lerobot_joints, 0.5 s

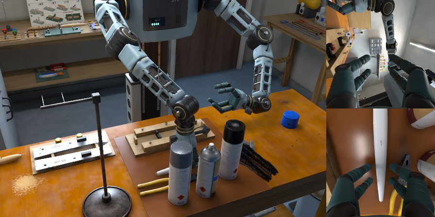R joints 82 7 -122 43 111 -60 32, 594 -113 32, 3 3 -100, 100 1 3, 36, tips 19 -26 131, 19 26 131, -19 26 131, -19 -26 131. L joints 47 43 -92 67 12 84 -137, 418 96 157, -9 -94 34, 3 34 94, 42, tips 19 29 131, 19 -29 131, -19 -29 131, -19 29 131. Torso joints 851. Base. Camera 1375 -523 824, -77 32 -55, 37 93 2
{"right_j1.pos": 82.3, "right_j2.pos": 7.2, "right_j3.pos": -122.2, "right_j4.pos": 42.9, "right_j5.pos": 110.8, "right_j6.pos": -59.6, "right_j7.pos": 32.0, "right_grip.pos": 33, "right_thumb_x.pos": 18.6, "right_thumb_y.pos": -26.2, "right_thumb_z.pos": 131.2, "right_index_x.pos": 18.6, "right_index_y.pos": 26.3, "right_index_z.pos": 131.3, "right_middle_x.pos": -18.6, "right_middle_y.pos": 26.3, "right_middle_z.pos": 131.3, "right_ring_x.pos": -18.6, "right_ring_y.pos": -26.0, "right_ring_z.pos": 131.3, "left_j1.pos": 47.0, "left_j2.pos": 42.6, "left_j3.pos": -92.2, "left_j4.pos": 66.9, "left_j5.pos": 11.8, "left_j6.pos": 83.8, "left_j7.pos": -137.3, "left_grip.pos": 37, "left_thumb_x.pos": 18.6, "left_thumb_y.pos": 28.8, "left_thumb_z.pos": 131.2, "left_index_x.pos": 18.6, "left_index_y.pos": -29.2, "left_index_z.pos": 131.4, "left_middle_x.pos": -18.6, "left_middle_y.pos": -29.2, "left_middle_z.pos": 131.4, "left_ring_x.pos": -18.6, "left_ring_y.pos": 29.2, "left_ring_z.pos": 131.1, "t1.pos": 850.9, "forward.pos": 0.0, "left.pos": 0.0, "turn_left.pos": 0.0}

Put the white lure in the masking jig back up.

{"right_j1.pos": 79.6, "right_j2.pos": 5.2, "right_j3.pos": -121.6, "right_j4.pos": 38.3, "right_j5.pos": 110.7, "right_j6.pos": -59.4, "right_j7.pos": 30.1, "right_grip.pos": 33, "right_thumb_x.pos": 18.6, "right_thumb_y.pos": -26.4, "right_thumb_z.pos": 131.3, "right_index_x.pos": 18.6, "right_index_y.pos": 26.7, "right_index_z.pos": 131.3, "right_middle_x.pos": -18.6, "right_middle_y.pos": 26.7, "right_middle_z.pos": 131.3, "right_ring_x.pos": -18.6, "right_ring_y.pos": -26.4, "right_ring_z.pos": 131.3, "left_j1.pos": 47.0, "left_j2.pos": 42.5, "left_j3.pos": -92.2, "left_j4.pos": 66.7, "left_j5.pos": 11.8, "left_j6.pos": 83.9, "left_j7.pos": -137.3, "left_grip.pos": 38, "left_thumb_x.pos": 18.6, "left_thumb_y.pos": 28.5, "left_thumb_z.pos": 131.3, "left_index_x.pos": 18.6, "left_index_y.pos": -29.5, "left_index_z.pos": 131.4, "left_middle_x.pos": -18.6, "left_middle_y.pos": -29.5, "left_middle_z.pos": 131.4, "left_ring_x.pos": -18.6, "left_ring_y.pos": 28.6, "left_ring_z.pos": 131.4, "t1.pos": 850.8, "forward.pos": -0.1, "left.pos": -0.2, "turn_left.pos": 0.0}
